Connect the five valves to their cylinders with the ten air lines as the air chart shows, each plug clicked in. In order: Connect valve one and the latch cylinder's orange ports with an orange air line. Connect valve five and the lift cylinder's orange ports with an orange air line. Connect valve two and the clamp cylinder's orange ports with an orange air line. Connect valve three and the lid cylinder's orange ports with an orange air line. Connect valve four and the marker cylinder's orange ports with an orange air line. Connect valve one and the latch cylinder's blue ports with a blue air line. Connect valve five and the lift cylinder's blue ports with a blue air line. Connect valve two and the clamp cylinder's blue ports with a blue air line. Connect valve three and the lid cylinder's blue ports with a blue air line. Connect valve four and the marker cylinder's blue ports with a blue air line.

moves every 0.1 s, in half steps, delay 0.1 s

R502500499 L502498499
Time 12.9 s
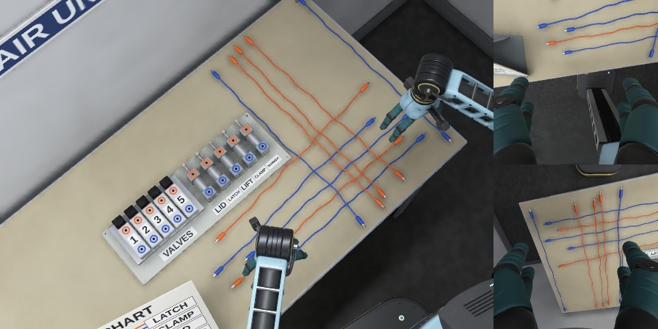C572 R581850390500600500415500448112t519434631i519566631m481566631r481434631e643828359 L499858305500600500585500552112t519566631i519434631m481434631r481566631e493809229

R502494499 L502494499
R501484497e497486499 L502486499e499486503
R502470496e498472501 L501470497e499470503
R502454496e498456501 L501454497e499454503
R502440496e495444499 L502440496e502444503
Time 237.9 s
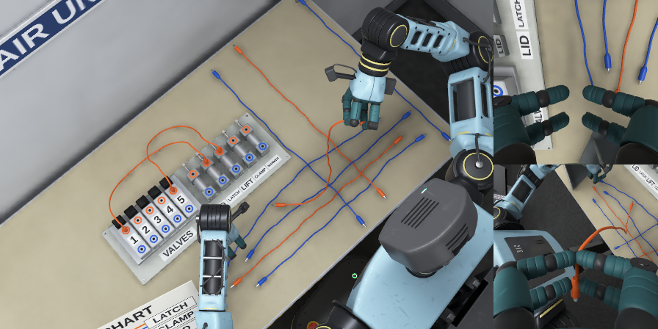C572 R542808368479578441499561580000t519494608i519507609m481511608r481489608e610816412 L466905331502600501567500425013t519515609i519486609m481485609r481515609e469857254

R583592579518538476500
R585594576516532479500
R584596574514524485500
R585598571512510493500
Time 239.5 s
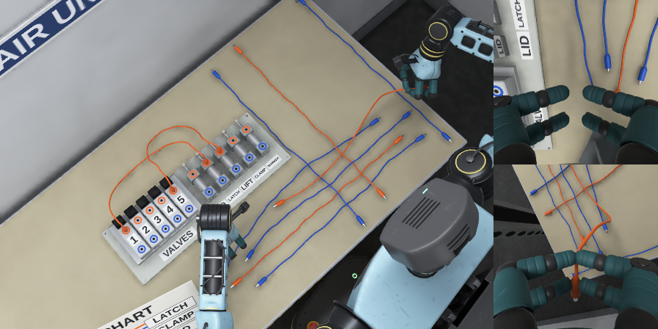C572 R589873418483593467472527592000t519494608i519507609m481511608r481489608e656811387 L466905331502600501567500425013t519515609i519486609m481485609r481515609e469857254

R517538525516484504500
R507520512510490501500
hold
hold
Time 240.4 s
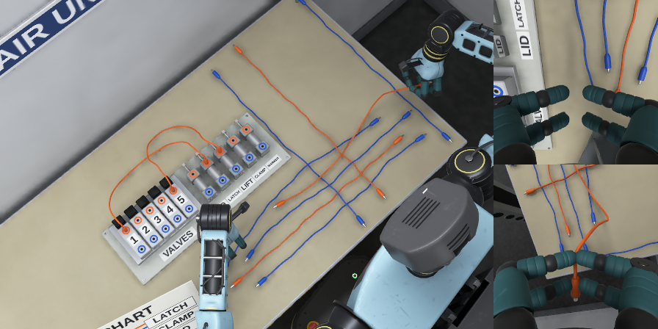C572 R593881424483595474459517590000t519494608i519507609m481511608r481489608e656811387 L466905331502600501567500425013t519515609i519486609m481485609r481515609e469857254

L538510526500504500500
L564518546500508500500
L591528566500510500500
L611538581500512500500
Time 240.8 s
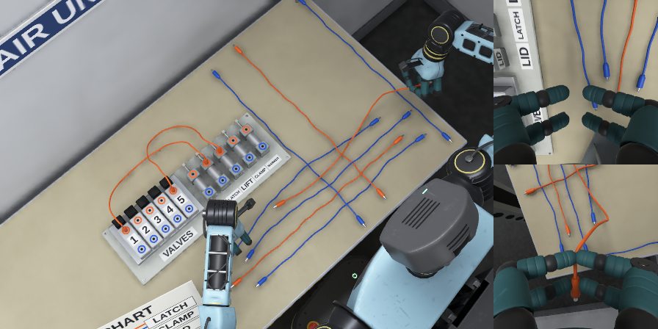C572 R593881424483595474459517590000t519494608i519507609m481511608r481489608e656811387 L471907335502600501565500424013t519515609i519486609m481485609r481515609e471858258

L624548590501514502500
L630556594503514501500
L625560590503514501500
L613558580503512501500
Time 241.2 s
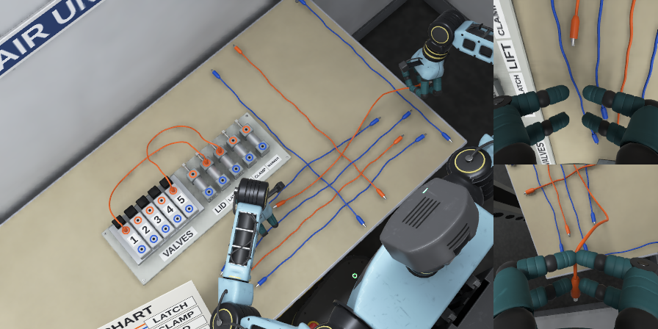C572 R593881424483595474459517590000t519494608i519507609m481511608r481489608e656811387 L490914349501600500559499420013t519515609i519486609m481485609r481515609e478864273

L592550565503510501500
L568538546
L542524529503504501500
hold
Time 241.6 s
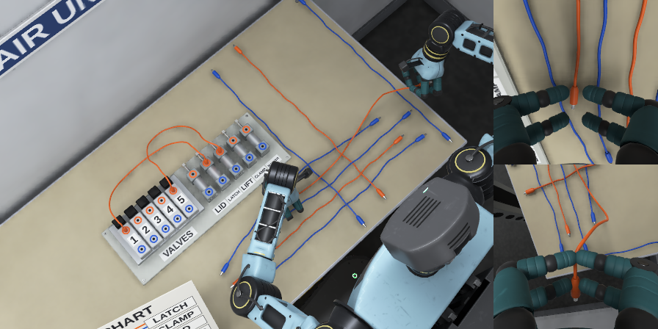C572 R593881424483595474459517590000t519494608i519507609m481511608r481489608e656811387 L506923361501600500555499416013t519515609i519486609m481485609r481515609e488866286

L506504503502502499500
hold
L501500497
hold
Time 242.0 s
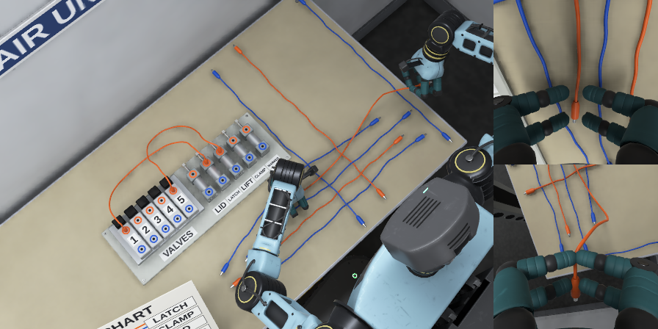C572 R593881424483595474459517590000t519494608i519507609m481511608r481489608e656811387 L509925363501600501554500416013t519515609i519486609m481485609r481515609e490866288

L501500497
L501506497500504500500
L502514496502508499500
L502520496
L502522496
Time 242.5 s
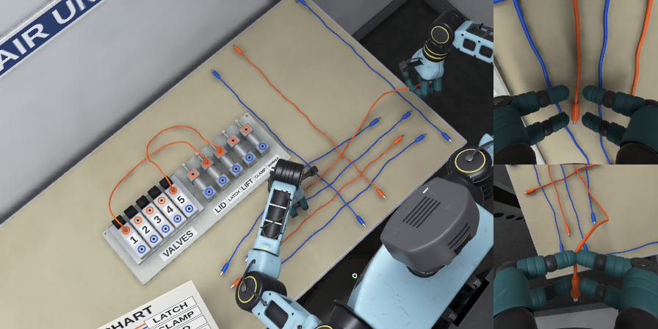C572 R593881424483595474459517590000t519494608i519507609m481511608r481489608e656811387 L509926363502600501552500415013t519515609i519486609m481485609r481515609e491867288

L501522497
L501522497e502498503
L501518497
L501514495
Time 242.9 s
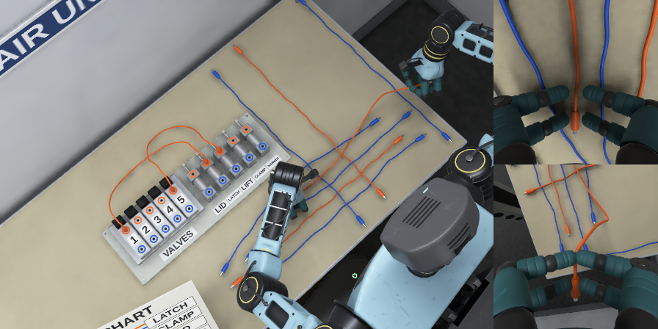C572 R593881424483595474459517590000t519494608i519507609m481511608r481489608e656811387 L509930363502600501550500414013t519515609i519486609m481485609r481515609e491867288

L502510492
L502510492m500501501r500500501
L502510492500500500500r500500501
hold
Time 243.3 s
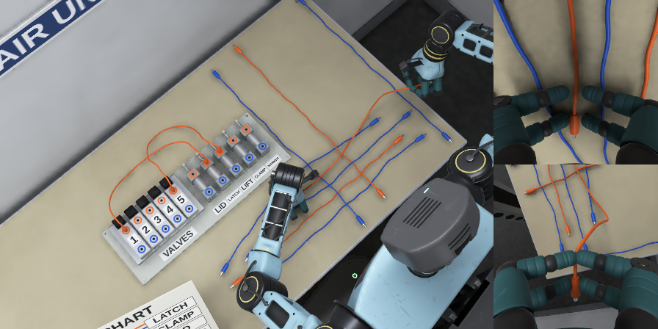C572 R593881424483595474459517590000t519494608i519507609m481511608r481489608e656810387 L509931363502600501550500414012t519514609i519486609m481485608r481514608e491867288

hold
Lr500501502
Lt500502501m500500502
Lt500500501r500500502
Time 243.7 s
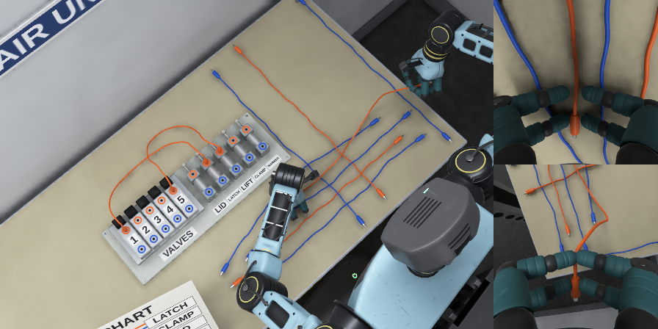C572 R593881424483595474459517590000t519494608i519507609m481511608r481489608e656811387 L509931363501600501550501414011t519513608i519486609m481486608r481514608e491867288

Lt500496501i500504501m500504502r500496502
Lm500504501r500496501
Lt500495500i500505500m500504501r500496501
Lt500495500i500505500m500499501r500501501
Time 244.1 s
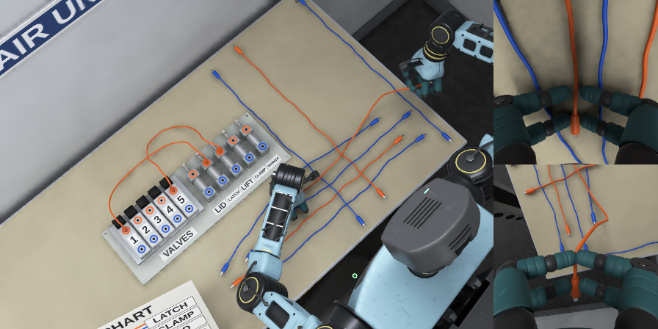C572 R593881424483595474459517590000t519494608i519507609m481511608r481489608e656811387 L510931362501600501550501414006t519511609i519488609m481487608r481512608e491867288

Lt500495500i500505500
Lt500495500i500505500
Lt500495500
Lt500499499i500502499m500502500r500498500
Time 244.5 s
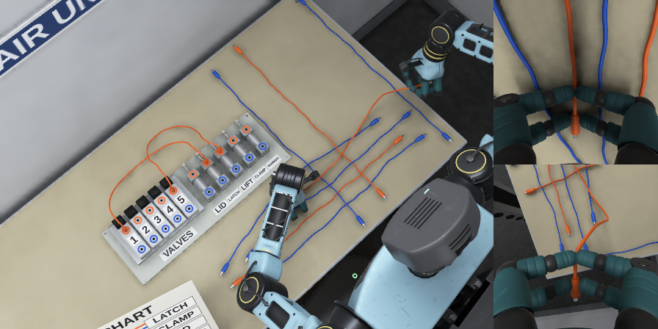C572 R593881424483595474459517590000t519494608i519507609m481511608r481489608e656811387 L510931362501600501550501414000t519506609i519492609m481487608r481512608e491867288

Lt500497498i500505497m500505498r500495498
L500510496t500495496i500508494m500508495r500492495
L500508496i500509494
L500506496
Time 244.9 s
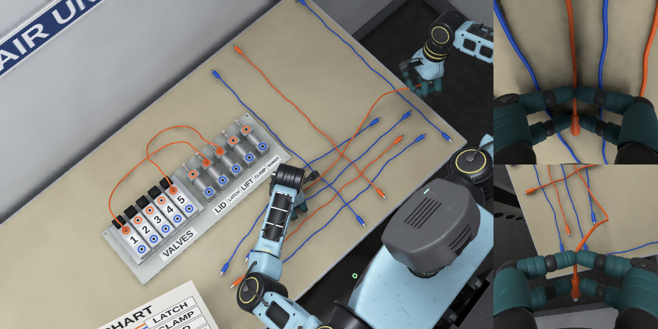C572 R593881424483595474459517590000t519494608i519507609m481511608r481489608e656811387 L510931362501600501550500414000t519506609i519492608m481488608r481511608e491867287

L500502496i500508495
L500498496
L500494496
L500486496
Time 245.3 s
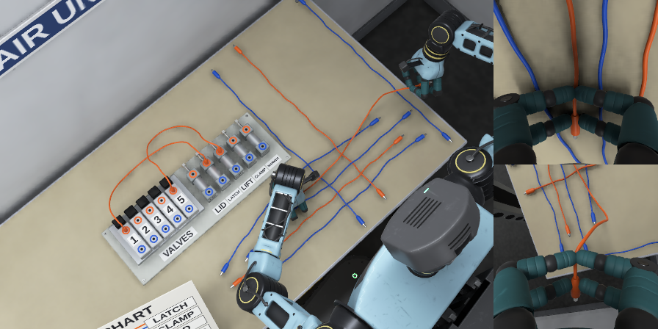C572 R593881424483595474459517590000t519494608i519507609m481511608r481489608e656811387 L510931362502600501550500414000t519505608i519492608m481488607r481510607e491867287

L501480497
L501474497
L501474497r500493496
L501476497
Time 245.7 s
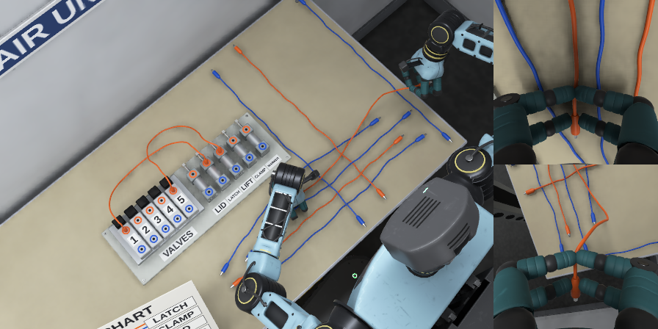C572 R593881424483595474459517590000t519494608i519507609m481511608r481489608e656811387 L510928362502600501550500414000t519506609i519492609m481488608r481510608e490867287

L498482497
hold
L499494498
hold
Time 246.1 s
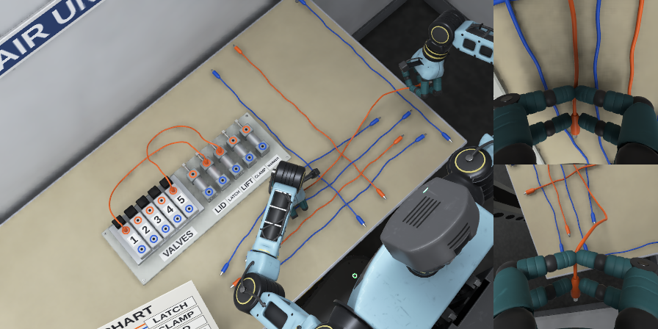C572 R593881424483595474459517590000t519494608i519507609m481511608r481489608e656811387 L510925362502600501550500414000t519506609i519492609m481488608r481510608e489866287

hold
L501496497
R496496498502500499500 L497488495500498500500
R490490499 L490472494502494499500
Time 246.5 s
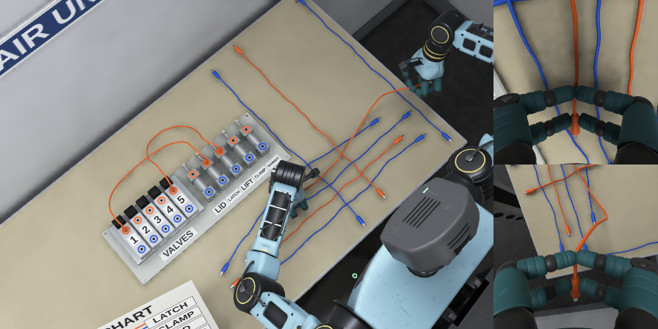C572 R593881424483595474459517590000t519494608i519507609m481511608r481489608e656811387 L510925362502600501550500414000t519506609i519492608m481488608r481510608e489866287

R479480500504498495500 L478446490505484497500
R470472504504498495500 L467422487509476495500
R460466502506502499500 L456404484516468491500
R453464502509506504500 L450398481521464488500
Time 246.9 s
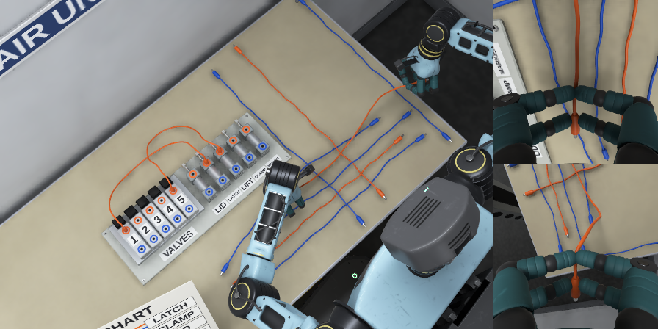C572 R589878425485596476459516590000t519494608i519507609m481511608r481489608e655811388 L506916361503600505558502419000t519506609i519492608m481488608r481510608e486865285

R450464501509508508500 L447400480523462484500
R449464499507510512500 L445404481524462482500
R447466500505514513500 L444412484523464480500
R445468501504516514500 L444418486524464477500e472492451
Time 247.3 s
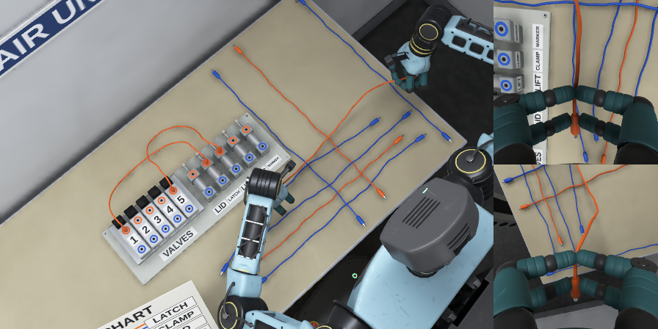C572 R581872425480596481463511592000t519494608i519507609m481511608r481489608e654812390 L497899359509598519574506433000t519506609i519492608m481488608r481510608e480865276

R444470502502518515500 L443424489525464479500
R441472502500520516500 L442428492527464480500
R440474504499522514500 L440432493528464481500
R439476507497524515500 L437432495527462482500
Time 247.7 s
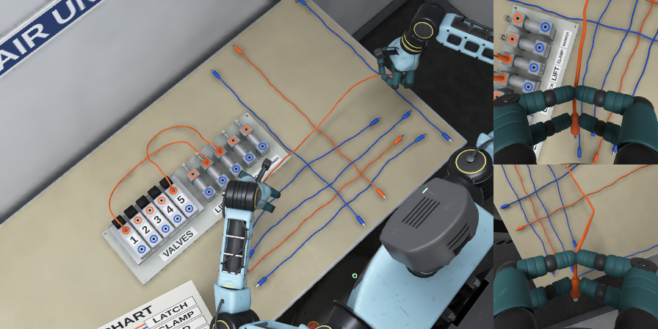C572 R571868426471594484472507596000t519494608i519507609m481511608r481489608e652814392 L488887358515592536587505451000t519506609i519492608m481488608r481510608e476864268

R435478512496526514500 L432432498523460480500
R428480516496528514500 L427428501519460480500
R422480524497530511500 L419426507513458479500
R417480532497532511500 L414424515509458479500
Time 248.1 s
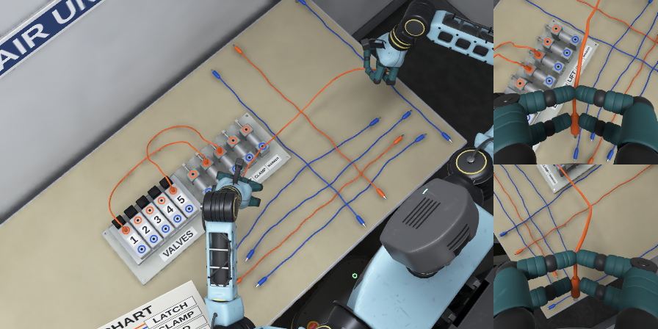C572 R560864429462592487486508599000t519494608i519507609m481511608r481489608e648816396 L477876358516585550596499471000t519505609i519492608m481488608r481510608e475863263

R413482541495534512500 L410426524503456477500
R407482551496534514500 L410432536501456478500
R402484563497534518500e431524540 L408444553501456481500
R398484572498534524500 L411458570504456484500
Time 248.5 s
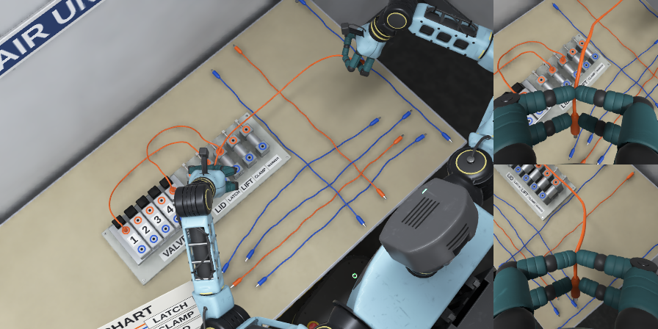C572 R545861437454589492504511599000t519494608i519507609m481511608r481489608e639820403 L462864363513582555599487495000t519505609i519492608m481488608r481510608e472858268

R399488574497530532500 L421476587515460487500
R400496571500524539500 L433490596526464492500
R409504559500518544500 L450502593537472497500
R420512546503512545500 L463510584543476503500
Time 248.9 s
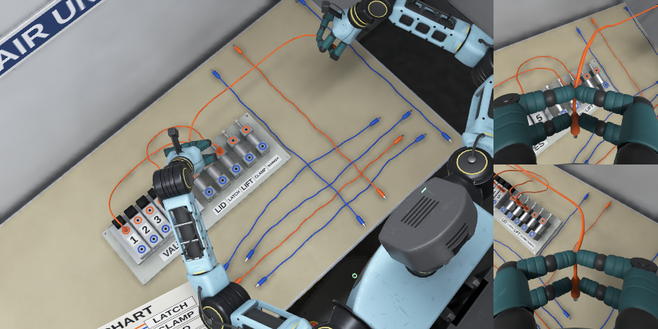C572 R528860449439579498517515597000t519494608i519507609m481511608r481489608e627824408 L449860378508577564596478515000t519505609i519492608m481488608r481510608e472852279

R433516532505506545500 L473518569546482508500
R441520522509500543500 L476522555547486514500
R449522516511498542500 L478524542547490521500
R454526508511498542500 L479526533546490524500
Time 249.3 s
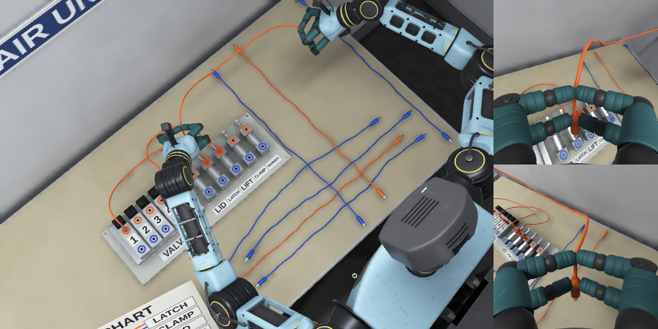C572 R517862455424564501516518597000t519494608i519507609m481511608r481489608e622829409 L444862389500562579595476519000t519505609i519492608m481488608r481510608e476856282

R459528501510500541500 L480530521544488525500
R461530492510502541500 L478532510544484525500
R465532483510504538500 L478534499543482526500
R464534474512506537500 L480534489542478524500
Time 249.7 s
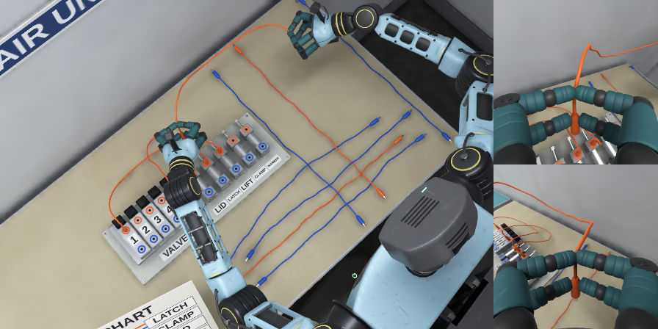C572 R509866455410543503510516598000t519494608i519507609m481511608r481489608e620836408 L439866395486537592597485520000t519505609i519492608m481488608r481510608e481864279

R467538466512508532500e495560480 L477536476539476524500
R466540457511510531500e496560477 L477538467536472523500
R466542448510514526500e496564472 L472542456534468522500
R462544439512516521500 L469544446531464522500
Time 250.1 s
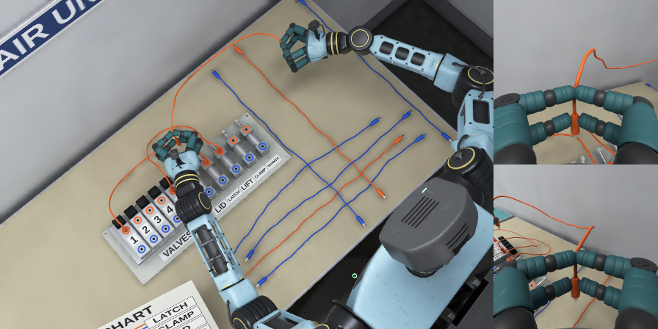C572 R503872450404525509512512599000t519494608i519507609m481511608r481489608e620845405 L435872392470514595595492531000t519505609i519492608m481488608r481510608e488872274

R456546428513522518500 L463546436525460520500
R450548418513526518500 L457546425522458518500
R444550410513532515500 L451548415515456514500
R438550404512536514500 L444550407508454509500
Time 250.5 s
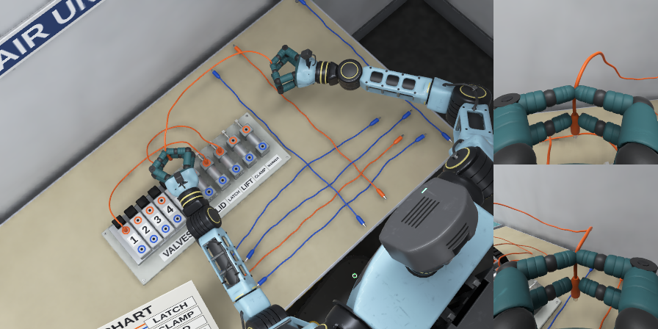C572 R495880439403514522523507597000t519494608i519507609m481511608r481489608e619856399 L428879382450497587587496550000t519505609i519492608m481488608r481510608e496879270

R431550399513540511500 L437554402500450504500
R425550398513542511500e413604389 L433556400493450500500
R422550400510542510500e397594372 L430560402489450497500
R418552402508542507500e387574371 L428560403488450495500
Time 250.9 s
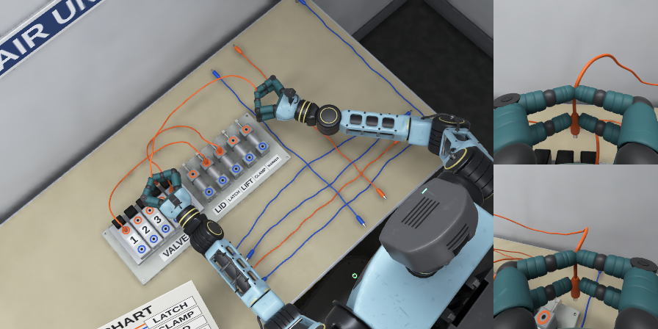C572 R484888425410505543543502590000t519494608i519507609m481511608r481489608e609873387 L417887366430495571571498570000t519505609i519493608m481488608r481510608e507883270

R421552407507536505500 L432560410489458497500
R425550414506528503500 L439558422489466497500
R441540430504518502500 L454546441492478498500
R459528449 L468530461
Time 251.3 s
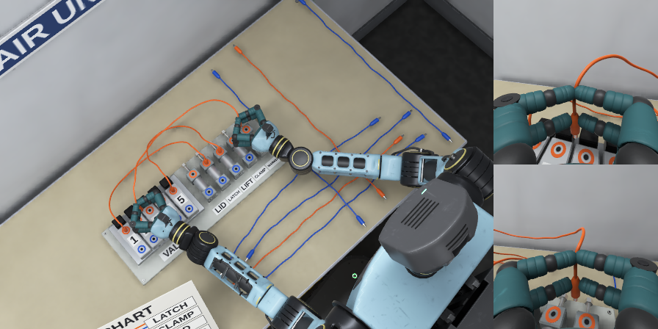C572 R471897411420501560560500580000t519494608i519507609m481511608r481489608e592882368 L405897352416500554554502584000t519505609i519493608m481488608r481510608e512883275

R479514471 L484516477
hold
R500502496500500500500
R502500499
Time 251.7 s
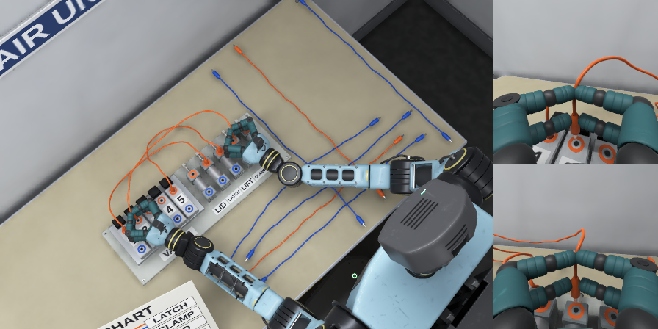C572 R467900406422500562562500578000t519494608i519507609m481511608r481489608e585882363 L402900348414501551551502586000t519505609i519492608m481488608r481510608e510882275

Lm500508496
hold
hold
hold
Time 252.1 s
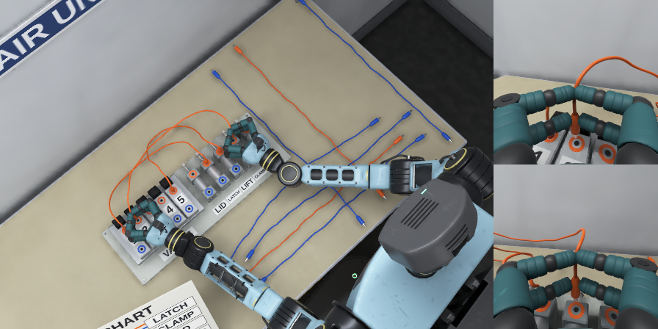C572 R467900406422500562562500578000t519494608i519507609m481511608r481489608e585882363 L402900348414501551551503586000t519505609i519492609m481489608r481510608e510882275

R503498501
L504498500
hold
hold
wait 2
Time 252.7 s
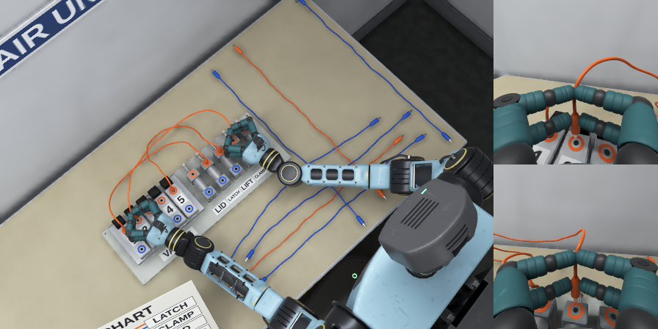C572 R467900406422500562562500578000t519494608i519507609m481511608r481489608e585882363 L402900348414501551551503586000t519505609i519492609m481489609r481510608e510882275

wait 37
R503506498499500498500 L500504500
R503514498496500498500 L501510502498500501500
R503520498 L501516502
R503518498 L500516500
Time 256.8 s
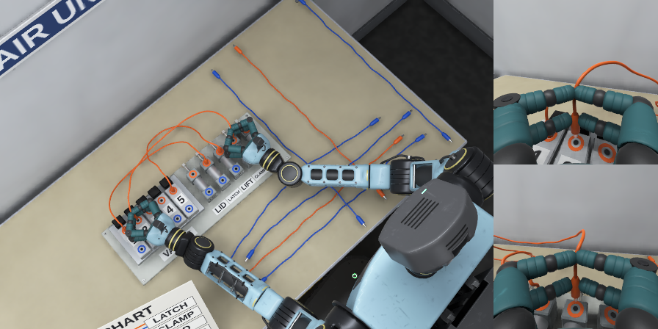C572 R467901406422501562562500578000t519494607i519507609m481511608r481489608e585882363 L402901348414501551551503586000t519505609i519492609m481489609r481510608e509882275

R503516498 L500514500
R502514499 L502512499
R502512499 L502512499
R502510499 L502510499
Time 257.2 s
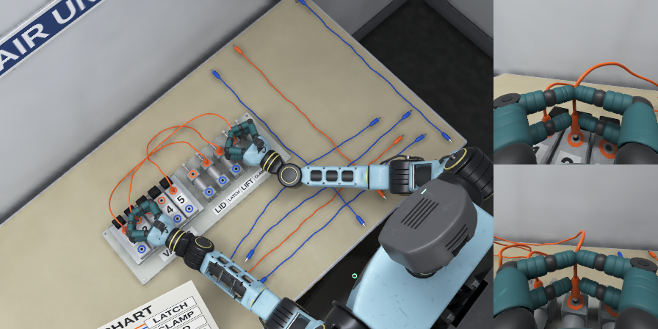C572 R468904406422502562562500578000t519494607i519507609m481511608r481489608e584882363 L402903348414501551551503586000t519505608i519492609m481489609r481510608e507882274

R502508499 L502508499
R502508499 L502508499
R500508500
L501506502
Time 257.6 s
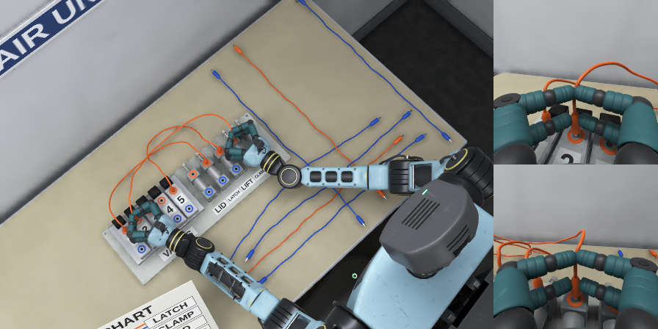C572 R468905406422502562562500578000t519494607i519507609m481511608r481489608e583882363 L402905348414501551551503586000t519505608i519492609m481489609r481510608e506882274

hold
hold
L502504499
hold
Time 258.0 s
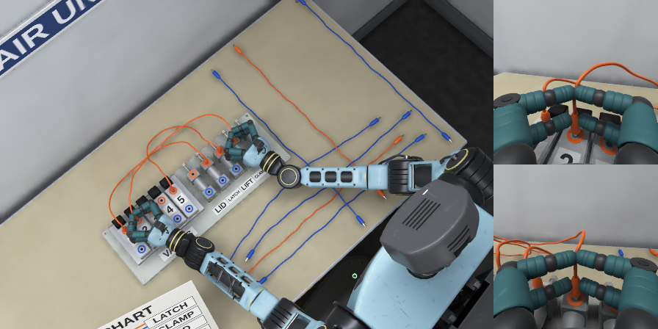C572 R468906406422502562562500578000t519494607i519507609m481511608r481489608e583882363 L402905348414501551551504586000t519505608i519492609m481489609r481510608e506881274

hold
Le505498509
hold
Le511498519
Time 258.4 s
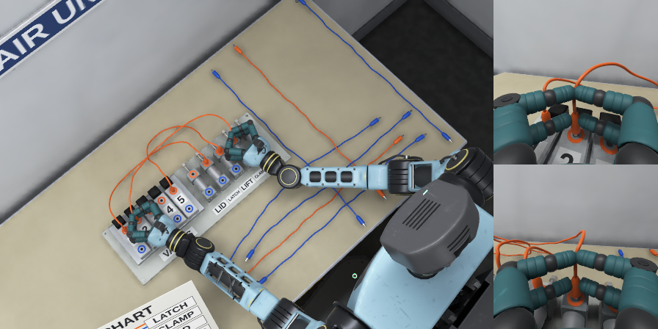C572 R468906406422502562562500578000t519494607i519507609m481511608r481489608e583882363 L402905348414501551551504586000t519505608i519492609m481489609r481510608e506881274

Rt500502499i500495496m500495497r500506496 Lt500498498i500505496m500506496r500495497
Rt500496500i500502498m500500499r500501498 L502504499t500504499i500499498m500501498r500500499
R502502499499500498500t500492501i500507500m500504501r500497500 L500504500499500498500t500509500i500494500m500497500r500504500
R500502500497500495500t500491501i500508500m500504501r500497500 L500504500500500496500t500509501i500492501m500496501r500504501
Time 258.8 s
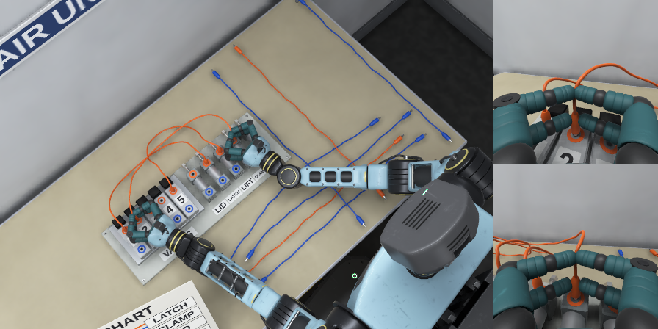C572 R467906406422502562562500578000t519493608i519507609m481511608r481488609e583882363 L402905348414501551551504586000t519506608i519492608m481488609r481511608e508881276

R498500501495500491500m500504501r500497501 L498500501497500490500t500507501r500504501
R498496501490500487500m500502501 L496494500495498484500t500503501
R499494503487500485500 L497494502493498479500i500499500r500501500
R498494501487500485500 L497494502494500478500
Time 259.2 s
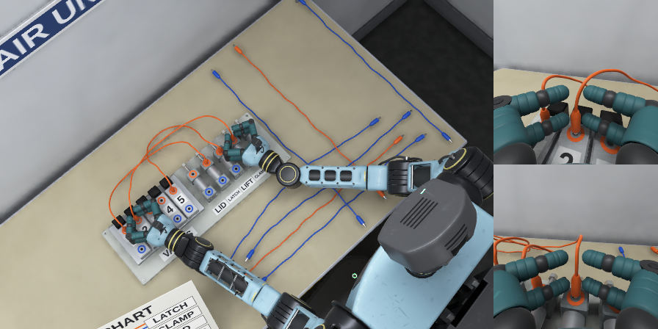C572 R467907407422507562562500578014t519485609i519515609m481515609r481485609e583882362 L401906349414506551551502586014t519515609i519485609m481485609r481515609e509881278

R498496501491500489500 L498498501495500482500
hold
R500498500498500497500
hold
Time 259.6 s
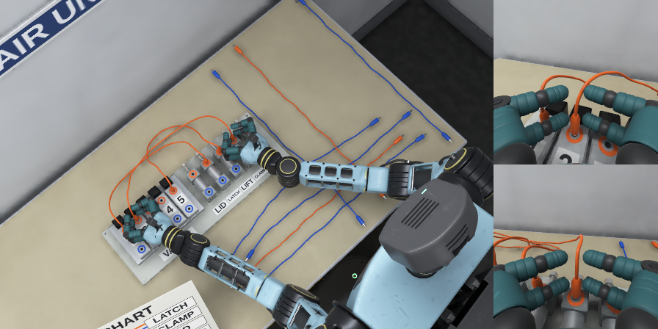C572 R466907407423517562562500578015t519484609i519515609m481515609r481485609e583883360 L401906349415516550551500586014t519516609i519485609m481485609r481515609e512880282

hold
hold
hold
Rt500505500i500495500m500495500r500505500 L501496502t500495500i500505500m500505500r500495500
R501496502
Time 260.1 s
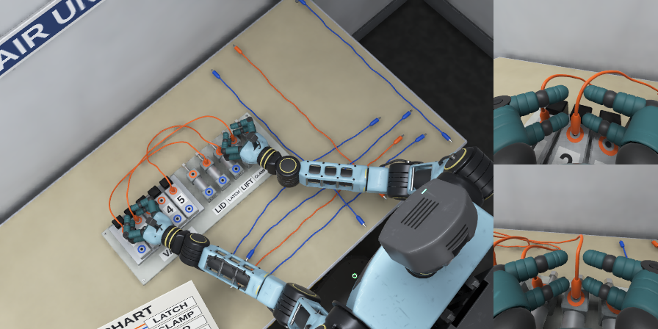C572 R466907407423517561562500578015t519484609i519515609m481515609r481485609e583883360 L401906349415517550551500586014t519516609i519485609m481485609r481515609e512880283

Rt500505500m500495500r500505500 L501496502t500495500i500505500m500505500r500495500
Rt500505500i500495500m500500499r500500499 Lt500494499i500505500m500500499r500501500
Rt500505500i500495500m500501499r500500499 Lt500494500i500505500m500500499r500501500
Rt500505500i500495500 L502496499t500495500i500505500
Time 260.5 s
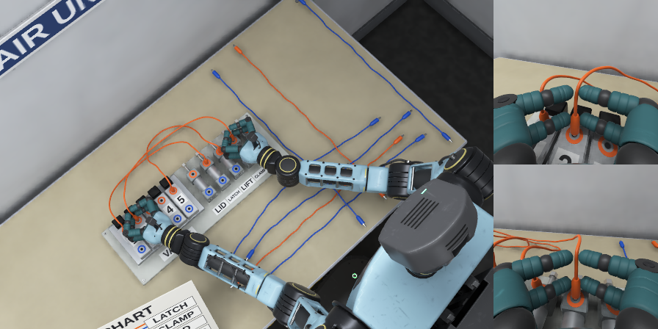C572 R466906407423518561562500578003t519490609i519510609m481513610r481488610e583883360 L401906349415517550551500586003t519510609i519490609m481487610r481512610e512879283

R503498498t500505500i500495500 L502498496t500495500i500505500
R504500495t500505500i500495500 L504500495t500499498i500506499
R504504495t500501499i500499499 L504504495t500496496i500506496m500506497r500494497
R502508496t500506494i500490492m500490494r500510494 L503508498t500490491i500513488m500514490r500486490
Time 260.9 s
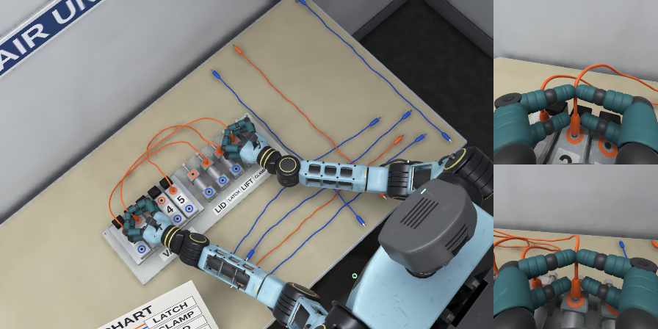C572 R466906407423517561562500578000t519494610i519508610m481514609r481487609e583883360 L401906349415517550551500586000t519507611i519492611m481487610r481513610e512880283

R500514500t500511489i500483484m500483487r500517487 L502514499t500485487i500518481m500519483r500481483
R500520500t500514486i500479479m500480482r500520482 L500520500t500485486i500519480m500520482r500481482
R499522503 L498522501t500486487
R499524503r500518484 L498524501m500519483
